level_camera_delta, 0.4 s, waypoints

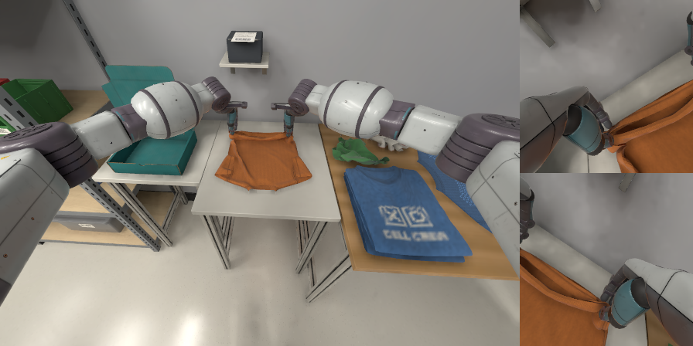R 129 524 730, 0 100 1, 4 -1 100, 11, tips 21 42 153, 30 73 155, 6 74 155. L -126 526 748, 0 100 1, -4 1 -100, 11, tips 21 -42 153, 30 -74 155, 6 -74 154. Base. Head 0 48. Camera 584, 0 74 67, 100 0 0

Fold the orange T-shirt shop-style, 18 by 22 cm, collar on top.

R501470468500493500508t500496500i500505500m500505500 L502469467500502500508t500505500i500495500m500496500 B500500500
